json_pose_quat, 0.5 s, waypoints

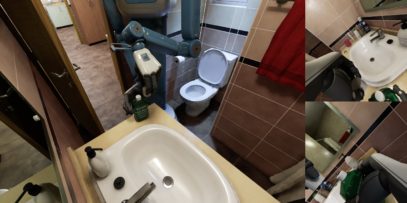R 528 -6 120, 83 55 -8, 56 -83 -1, 92, tips 22 9 179, 29 128 180, 5 118 178, -17 124 173, -40 146 146. L 536 50 252, 1 1 -100, -79 -61 -1, 31, tips 22 -39 176, 34 -92 178, 9 -92 177, -15 -61 79, -31 -59 72. Camera 1112 163 699, -73 -11 -68, -10 99 -5
{"right": {"position": [0.528, -0.006, 0.120], "rotation": [0.200, -0.703, -0.210, -0.650], "gripper": 0.092, "thumb": [0.022, 0.009, 0.179], "index": [0.029, 0.128, 0.180], "middle": [0.005, 0.118, 0.178], "ring": [-0.017, 0.124, 0.173], "little": [-0.040, 0.146, 0.146]}, "left": {"position": [0.536, 0.050, 0.252], "rotation": [0.004, -0.898, 0.439, -0.002], "gripper": 0.031, "thumb": [0.022, -0.039, 0.176], "index": [0.034, -0.092, 0.178], "middle": [0.009, -0.092, 0.177], "ring": [-0.015, -0.061, 0.079], "little": [-0.031, -0.059, 0.072]}}

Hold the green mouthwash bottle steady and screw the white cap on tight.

{"right": {"position": [0.528, -0.007, 0.120], "rotation": [0.199, -0.704, -0.211, -0.648], "gripper": 0.077, "thumb": [0.021, 0.021, 0.179], "index": [0.029, 0.126, 0.180], "middle": [0.006, 0.107, 0.176], "ring": [-0.017, 0.122, 0.173], "little": [-0.039, 0.146, 0.146]}, "left": {"position": [0.525, -0.006, 0.245], "rotation": [0.003, -0.889, 0.459, 0.003], "gripper": 0.016, "thumb": [0.023, -0.061, 0.170], "index": [0.032, -0.080, 0.175], "middle": [0.009, -0.081, 0.173]}}
